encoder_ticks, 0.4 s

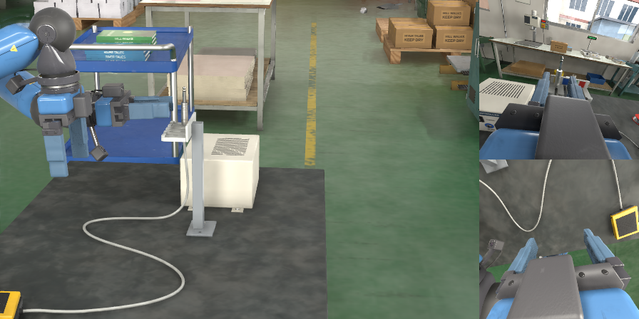R joints -5 2 113 0 -110 5, 445 -182 182, 7 0 -100, 0 -100 0, 94. L joints -41 1 80 -102 -46 105, 569 2 235, 100 7 5, 7 -100 0, 37. Torso joints 805. Camera 932 -1429 614, -14 94 -31, 99 15 0
1985,2067,3330,2044,792,2109,94,1584,2061,2962,883,1520,3241,37,805

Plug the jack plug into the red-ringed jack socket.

1985,2066,3330,2044,792,2109,94,1620,2128,2812,689,1491,3433,37,805
